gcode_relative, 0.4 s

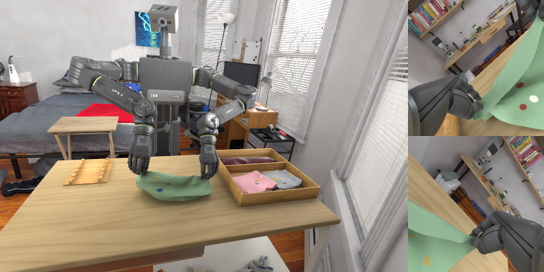R 633 -116 133, 3 -14 -99, 100 -2 3, 0, tips 13 38 103, 18 46 106, 2 42 104, -11 39 102, -23 40 92. L 612 96 87, 6 -7 -100, -100 7 -7, 0, tips 14 -37 103, 17 -48 106, 1 -45 104, -11 -40 102, -23 -41 92. Base. Camera 1226 -97 499, -89 26 -37, 25 96 8

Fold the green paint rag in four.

T1 G91 G1 X4.1 Y18.0 Z-17.9 A1.3 B-0.1 C3.9 S0.0
T2 G91 G1 X-21.8 Y14.7 Z-14.3 A0.4 B-1.2 C1.5 S0.0
